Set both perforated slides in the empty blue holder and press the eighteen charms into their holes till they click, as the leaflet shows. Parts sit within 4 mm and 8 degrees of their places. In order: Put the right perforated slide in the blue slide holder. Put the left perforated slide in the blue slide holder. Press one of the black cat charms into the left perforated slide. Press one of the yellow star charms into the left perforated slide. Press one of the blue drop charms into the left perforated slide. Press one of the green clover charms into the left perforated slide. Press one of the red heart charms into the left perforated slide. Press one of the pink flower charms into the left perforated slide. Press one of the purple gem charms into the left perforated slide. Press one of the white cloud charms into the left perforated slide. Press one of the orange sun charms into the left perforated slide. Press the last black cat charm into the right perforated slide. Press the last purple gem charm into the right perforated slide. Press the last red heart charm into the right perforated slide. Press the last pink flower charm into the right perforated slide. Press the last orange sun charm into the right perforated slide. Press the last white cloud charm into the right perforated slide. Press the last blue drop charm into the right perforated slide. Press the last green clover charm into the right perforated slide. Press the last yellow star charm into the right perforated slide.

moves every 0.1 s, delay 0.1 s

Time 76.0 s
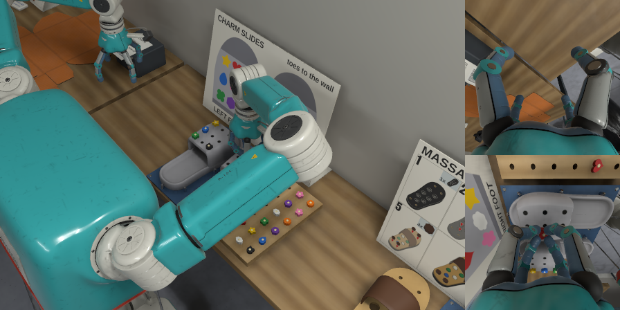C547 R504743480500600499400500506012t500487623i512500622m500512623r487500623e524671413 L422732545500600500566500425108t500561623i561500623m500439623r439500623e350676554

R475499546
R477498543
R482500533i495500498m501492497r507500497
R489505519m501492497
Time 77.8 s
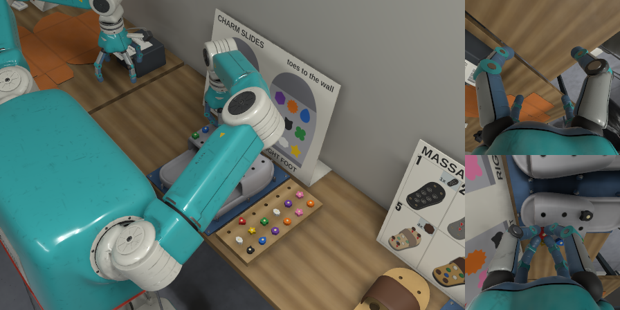C547 R491747506500600500400500506012t500487623i512500623m500512623r487500623e508679437 L422732545500600500566500425108t500561623i561500623m500439623r439500623e350676554

Rm502491495
Rm502491495
Rt500505497m502490494r508500496
Ri494500497m502490495
R499502499t501510495i488500494m503485491r514500492
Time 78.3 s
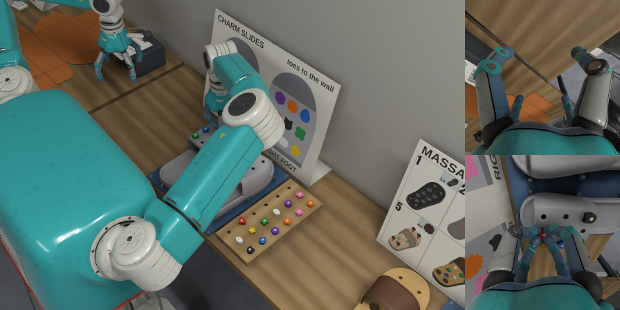C547 R491748506500600500400500506011t500487623i512500622m500512623r487500623e508680437 L422732545500600500566500425108t500561623i561500623m500439623r439500623e350676554

R499506499t501515491i481500488m503477485r522500486
R499510499t501518489i477500485m502474482r526500483
R499515499t501518488i475500484m502472480r526500482
R499516499t500518489i475500482m500473481r527500481
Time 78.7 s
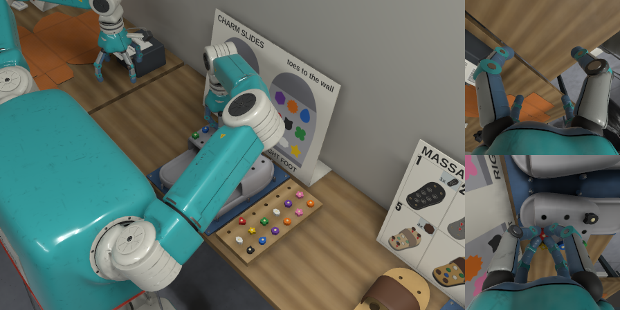C547 R491749506500600501400500506009t500488622i512500622m500511622r489500622e508681437 L422732545500600500566500425108t500561623i561500623m500439623r439500623e350676554

R498515498i475500483r526500482
R498510498m500473482
R498501498
R498497498
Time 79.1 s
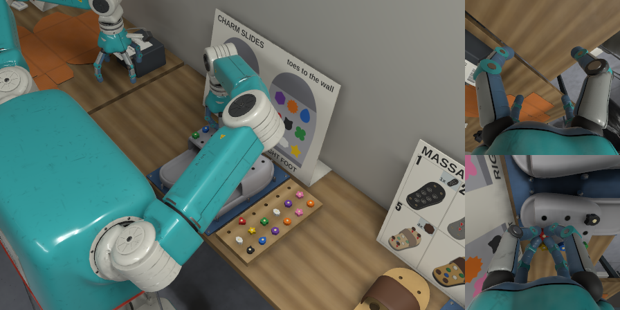C547 R491749506500600500400500506010t500488622i512500621m500511622r489500622e508681437 L422732545500600500566500425108t500561623i561500623m500439623r439500623e350676554

hold
R498498498
hold
hold
Rt500509495i486500493m500485492r515500492
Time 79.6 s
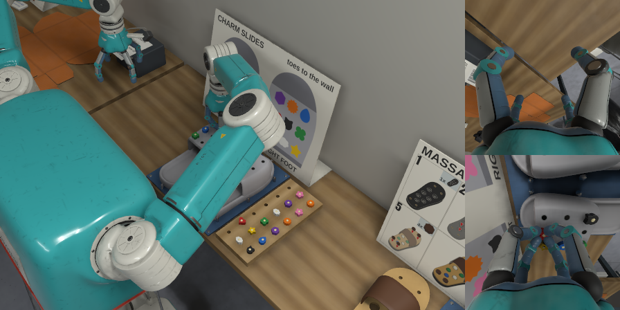C547 R491749506500600500400500506010t500488622i512500622m500512623r488500623e508680437 L422732545500600500566500425108t500561623i561500623m500439623r439500623e350676554

Rt500499500i499500500m500499500r501500500
Rt500499500i501500500m500501500r499500500
R499499499t500498500i502500500m500503500r498500500
Rt500497499i503500499m500503499r497500499
Rt500497499i504500499m500504499r497500499
Rt500497500i503500500m500503500
Rt500499500m500503500r497500500
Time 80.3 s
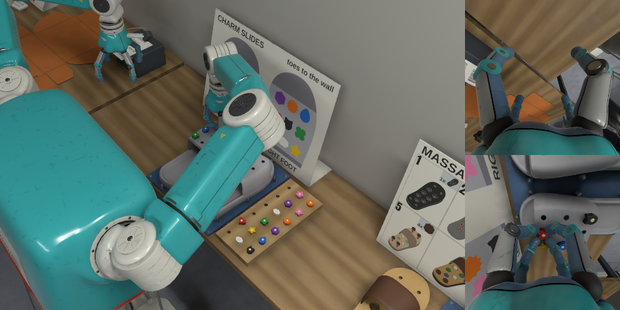C547 R490749506500600500400500506019t500483622i516500621m500516622r484500622e508680437 L422732545500600500566500425108t500561623i561500623m500439623r439500623e350676554

R500496500t500499501i502500501m500503501
R500490500t500498501i502500501r497500501
R505486494i502500501
R514485485
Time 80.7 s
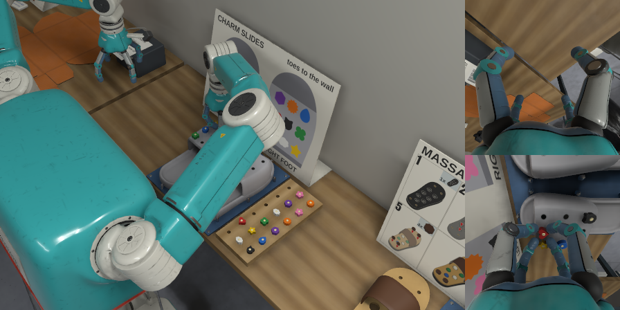C547 R491746506500600500400500506024t500481623i518500622m500519623r481500623e508679436 L422732545500600500566500425108t500561623i561500623m500439623r439500623e350676554

R524489476m500501500 L499499499
R532494470i501500500
R535498467
R536499465
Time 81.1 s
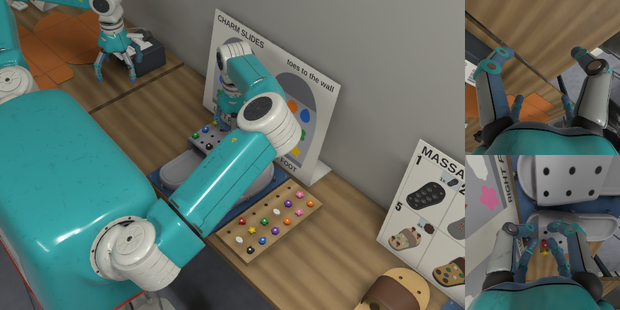C547 R503743495500600500400500506025t500481623i519500623m500520623r481500623e519675424 L421732545500600500566500425108t500561623i561500623m500439623r439500623e350676554

R536499465
R536499466
R536499465
R536499465
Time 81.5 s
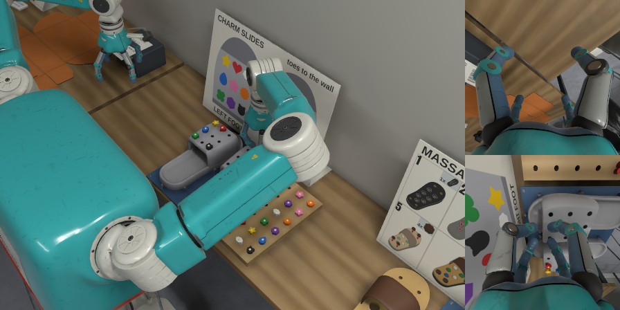C547 R519743481500600500400500506025t500481623i520500623m500520623r481500623e529674408 L421732545500600500566500425108t500561623i561500623m500439623r439500623e350676554

R535503466
R533512468
R527522474
R519532482e508515487
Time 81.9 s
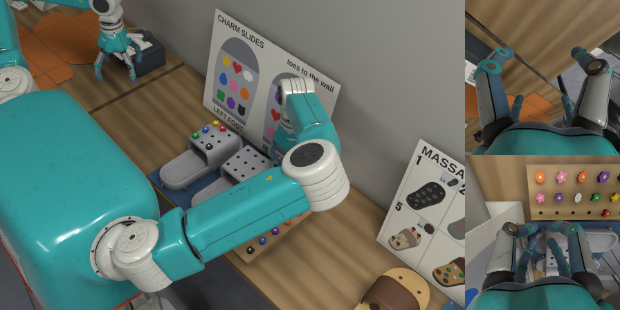C547 R534747467500600500400500506025t500481623i520500623m500520623r481500623e534678396 L421732545500600500566500425108t500561623i561500623m500439623r439500623e350676554

R510534489e505513495
R503528495
R500520498
R500513500
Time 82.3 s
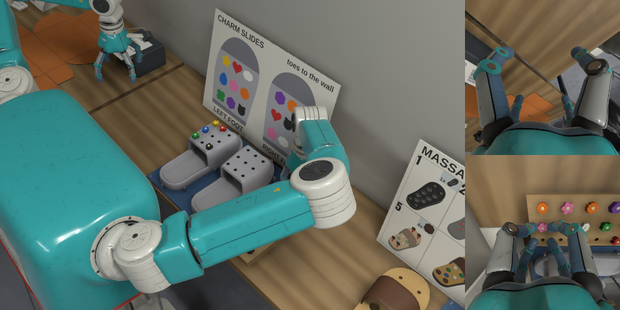C547 R538761463500600500400500506025t500481623i520500623m500520623r481500623e536683395 L421732545500600500566500425108t500561623i561500623m500439623r439500623e350676554

R500507500
R499502500
hold
R499499499
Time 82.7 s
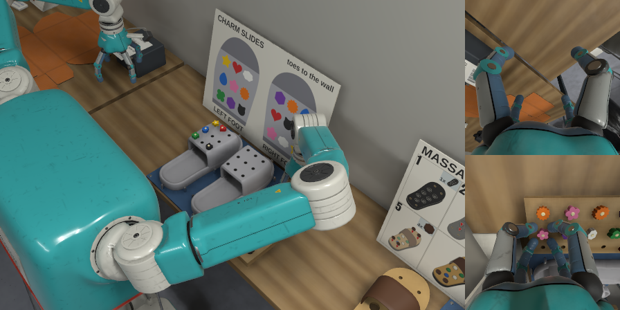C547 R538764463500600500400500506025t500481623i520500623m500520623r481500623e536684396 L421732545500600500566500425108t500561623i561500623m500439623r439500623e350676554

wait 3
Rt500504500i496500500m500495500r505500500
hold
Rt500504500i496500500r505500500
Rt500504500i495500500m500495500r505500500
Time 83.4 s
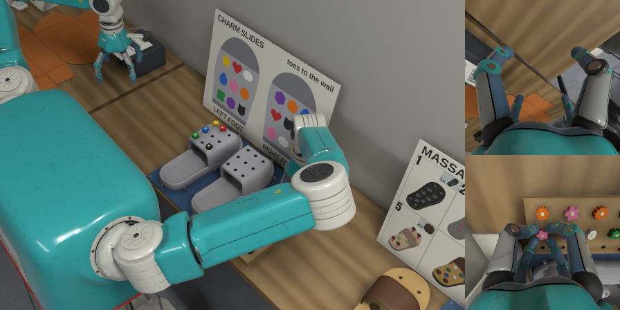C547 R538764463500600500400500506018t500484623i516500623m500516623r485500623e536684396 L421732545500600500566500425108t500561623i561500623m500439623r439500623e350676554

Rt500504500i495500500m500495500r505500500
Rt500499500i497500500m500499500r501500500
Rt500503498i495500497m500495497r506500497
Rt500507496i490500494m500490494r511500494
R500496500
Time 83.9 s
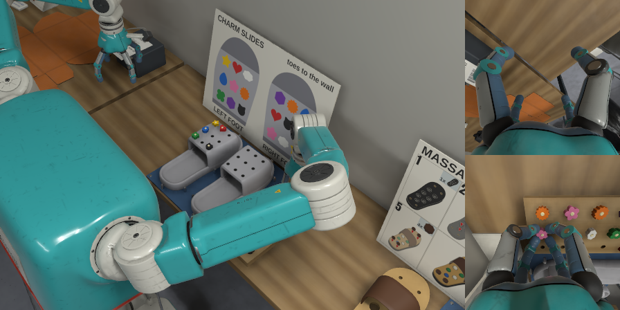C547 R538764463500600500400500506015t500485623i514500623m500514623r486500624e536684396 L421732545500600500566500425108t500561623i561500623m500439623r439500623e350676554

R500489500
R499478500
R497466501
R490460506
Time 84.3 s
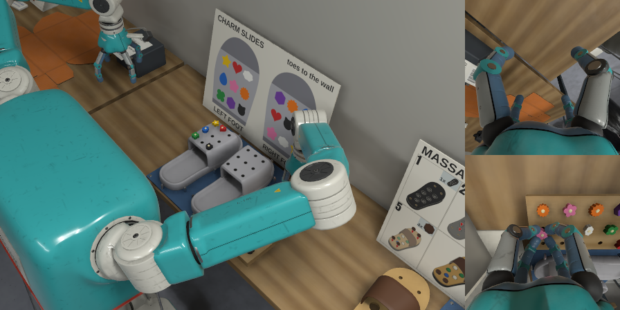C547 R538758463500600500400500506014t500486623i514500623m500514623r487500623e535680394 L422732545500600500566500425108t500561623i561500623m500439623r439500623e350676554

R479461514
R469471521
R462484527
R458494529
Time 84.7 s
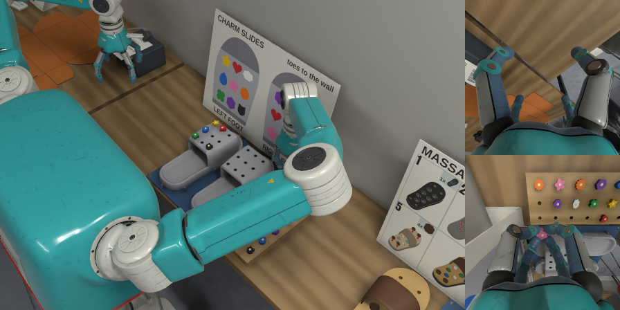C547 R528744470500600500400500506014t500486623i514500623m500514623r487500623e531674401 L421732545500600500566500425108t500561623i561500623m500439623r439500623e350676554

R457498530
R456498530
R456498530e479496536
R456498530
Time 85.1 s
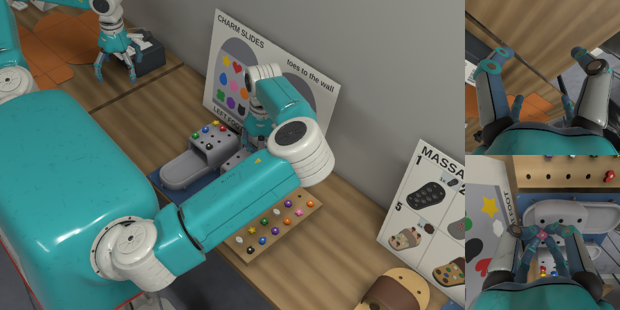C547 R509743483500600500400500506014t500486623i514500623m500514623r487500623e523673416 L421732545500600500566500425108t500561623i561500623m500439623r439500623e350676554

R456499530
R458499529
R462499527
R471501520501500500500
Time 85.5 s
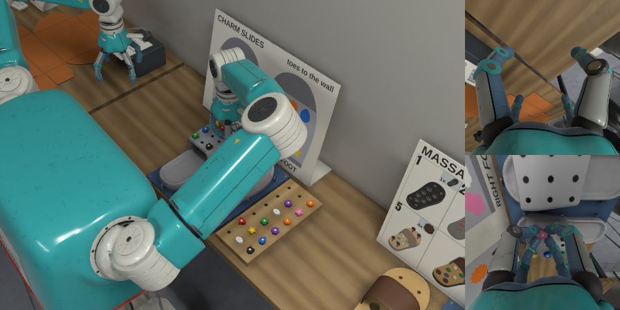C547 R491743496500600499400500506014t500486623i514500623m500514623r487500623e512673431 L421732545500600500566500425108t500561623i561500623m500439623r439500623e350676554

R483504511 L500498499
R493505505
R497503501
hold
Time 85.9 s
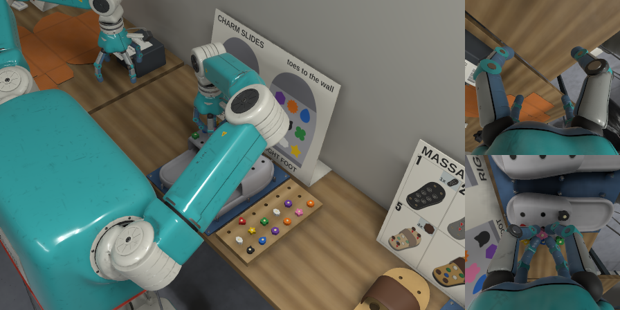C547 R484745500500600500400500506014t500486623i514500623m500514623r487500623e509675434 L422732545500600500566500425108t500561623i561500623m500439623r439500623e350676554

R499499499
hold
hold
R500500499
R500502499
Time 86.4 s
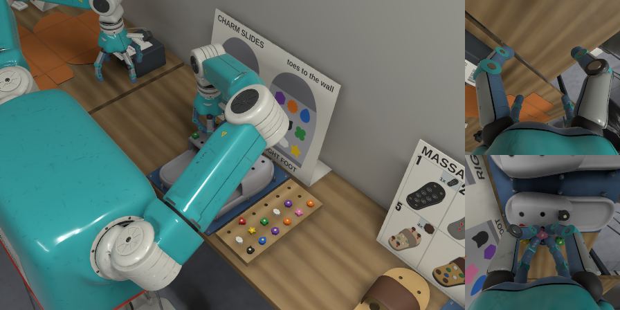C547 R484746500500600500400500506014t500486623i514500623m500514623r487500623e509675434 L422732545500600500566500425108t500561623i561500623m500439623r439500623e350676554

R500505499
R500507499
hold
R500501500
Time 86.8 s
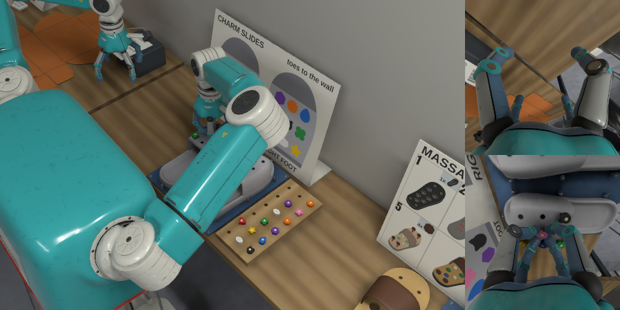C547 R484748500500600500400500506014t500486622i514500623m500514623r487500623e509676434 L422732545500600500566500425108t500561623i561500623m500439623r439500623e350676554

hold
hold
R499503499t500508496i488499494m500488494r513499493
R499508499t500514492i480499488m500480488r521499487
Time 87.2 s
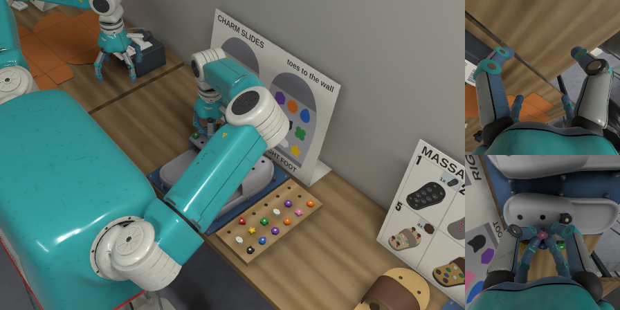C547 R484749500500600500400500506014t500486622i514500623m500514623r487500623e509677434 L422732545500600500566500425108t500561623i561500623m500439623r439500623e350676554

R500512499t500518489i474500482m500474483r526500481
R499515499
R499514499i474500483m500474483
R500511499r525500483
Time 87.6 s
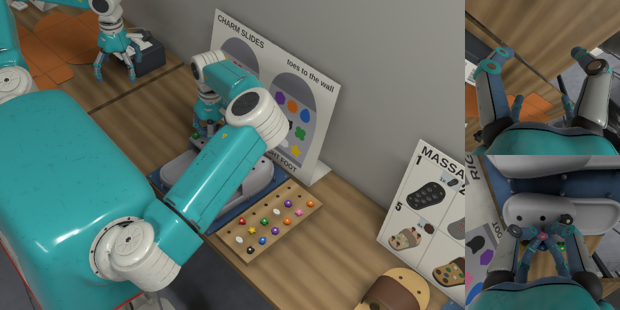C547 R484750500500600501400500506012t500488621i514500621m500513622r489500621e509677435 L421732544500600500566500425108t500561623i561500623m500439623r439500623e350676554

R500504499
R500497499
R500497499
hold
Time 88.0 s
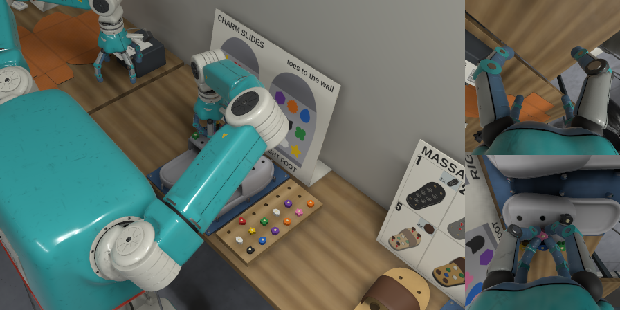C547 R484749500500600500400500506012t500488622i514500622m500513622r488500622e509677435 L422732545500600500566500425108t500561623i561500623m500439623r439500623e350676554

hold
R499498499
Rt500513493i479500488m500479488r520500488
Rt500505498i492500497m500493497r507500497
Rt500499500i501500500m500501500r499500500
Rt500498500i502500500m500502500r498500500
Rt500497499i503500499m500503499r497500499
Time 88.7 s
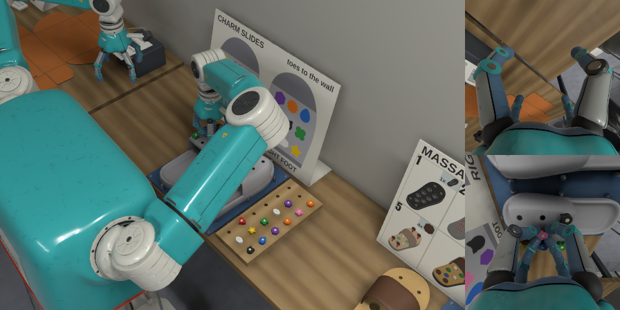C547 R484749500500600500400500506017t500485622i516500623m500515623r486500622e509677435 L422732545500600500566500425108t500561623i561500623m500439623r439500623e350676554

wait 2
Rt500498501i501500501m500502501r497500501
R500498500t500498501i501500501m500502501r497500501
R500492499t500498501i502500501m500502501r497500501
R501486497t500498501m500502501
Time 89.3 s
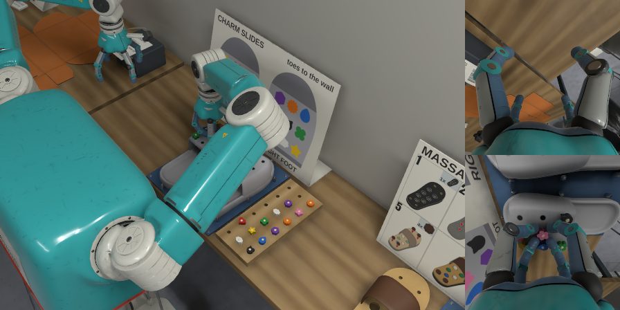C547 R484748500500600500400500506023t500482622i519500623m500518623r482500622e509676434 L422732545500600500566500425108t500561623i561500623m500439623r439500623e350676554

R508485484r498500501
R515487471 L499499500
R522492460
R525496455
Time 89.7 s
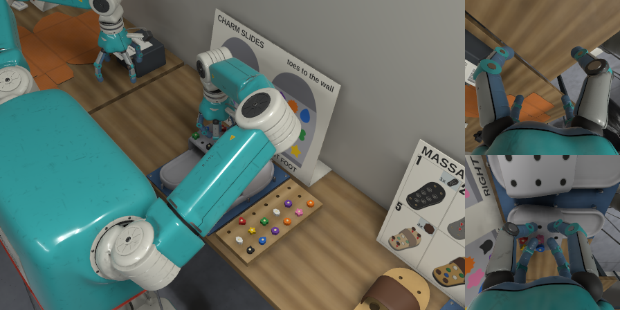C547 R491743489500600501400500506025t500481623i520500623m500519623r481500623e517671424 L422732545500600500566500425108t500561623i561500623m500439623r439500623e350676554

R526499453
R526499452
R527499452
R526499452
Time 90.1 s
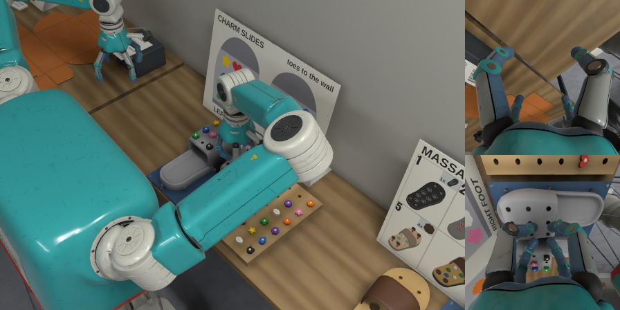C547 R503743469500600501400500506025t500481623i520500623m500519623r480500623e528668404 L422732545500600500566500425108t500561623i561500623m500439623r439500623e350676554

R526499452
R526499453
R525504454e506501452
R524512456
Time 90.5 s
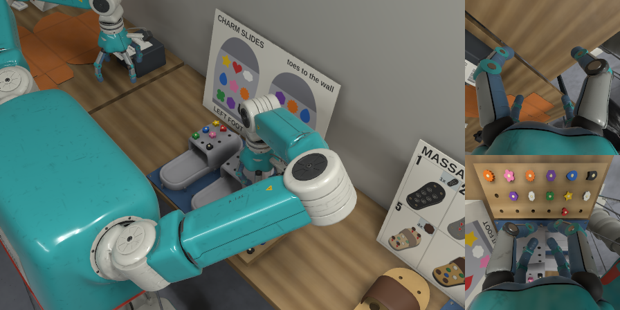C547 R515744449500600501400500506025t500481623i520500623m500519623r480500623e533668382 L422732545500600500566500425108t500561623i561500623m500439623r439500623e350676554

R520524464 L499499499
R514535473
R508535485
R503528494
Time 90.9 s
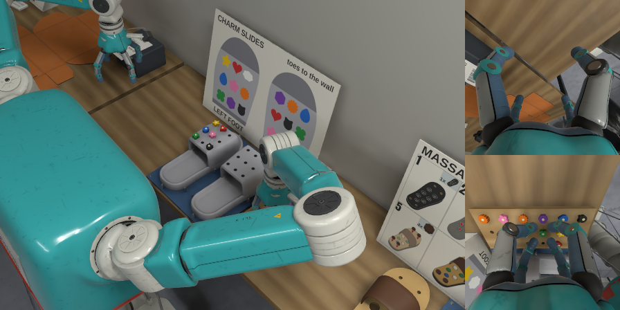C547 R522758437500600500400500506025t500481623i520500623m500519623r480500623e535675372 L422732545500600500566500425108t500561623i561500623m500439623r439500623e350676554

R500519498
R499512499
R499505500
R500501500
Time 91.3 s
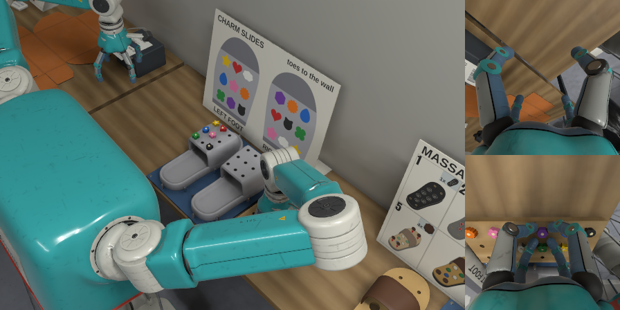C547 R522764437500600500400500506025t500481623i520500623m500519623r480500623e537678373 L421732545500600500566500425108t500561623i561500623m500439623r439500623e350676554

R500499500
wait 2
Rt500505500i496500500m500495500r505500500
hold
Rt500505500i496500500m500494500r506500500
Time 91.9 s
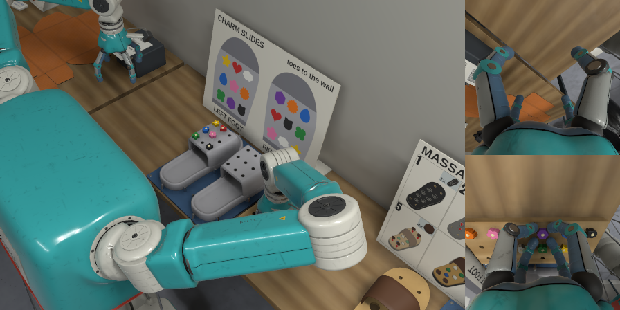C547 R522764437500600500400500506019t500484623i517500623m500517623r483500623e537678373 L421732545500600500566500425108t500561623i561500623m500439623r439500623e350676554

Rt500505500i495500500m500494500r506500500
Rt500505500m500494500r506500500
Rt500501500i499500500m500498499r502500499
Rt500504497i495500497m500492496r507500496
Rt500508495i489500494m500487493r512500493
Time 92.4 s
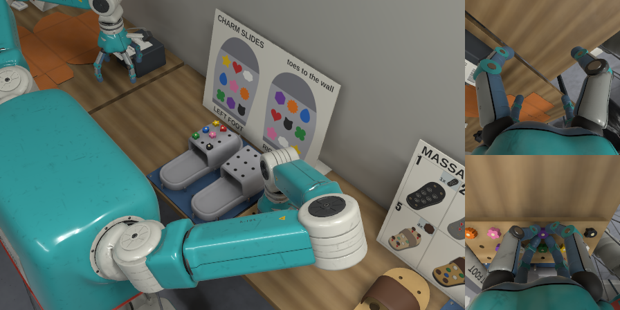C547 R522764437500600500400500506015t500486624i515500624m500514624r486500624e537678373 L421732545500600500566500425108t500561623i561500623m500439623r439500623e350676554

R500496499i490500495m500488494r511500494
R499491499
R498481501t500507497
R497469503e494485497
